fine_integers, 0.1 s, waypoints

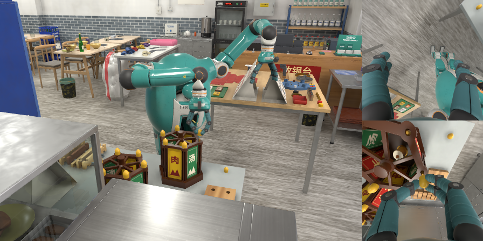R 532 -143 241, 18 -6 -98, 45 89 3, 9, tips 0 -13 144, 12 13 146, -12 12 146. L 340 328 370, 0 0 -100, 0 -100 0, 126, tips 0 75 145, 12 -74 147, -12 -74 147. Base. Camera 1507 -656 756, -84 37 -39, 40 92 0
53208,-14349,24058,6921,28698,-263,860,0,-1335,14443,1152,1295,14633,-1151,1175,14607,34009,32794,36978,-31395,-4,31,12610,0,7514,14545,1152,-7406,14654,-1152,-7406,14654,0,0,0

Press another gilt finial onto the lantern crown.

53125,-14404,23857,6908,28691,-319,0,0,1672,12640,1152,-1304,13280,-1151,-1168,13346,34031,32809,36997,-31415,-14,-13,12610,0,7514,14545,1152,-7406,14654,-1151,-7406,14654,-9,15,-1
